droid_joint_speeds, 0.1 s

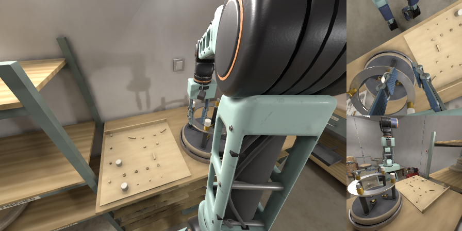R joints 2 5 -20 105 2 71 -9, 411 -139 301, 0 0 -100, 22 97 0, 43. Torso joints 351. Base. Camera 2 108 681, 75 -25 -61, -31 -95 0

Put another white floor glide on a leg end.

[-0.33, -0.19, 0.30, 0.57, -0.07, -0.39, 0.65, 0.65, 0.000, 0.000, 0.000, 0.00]
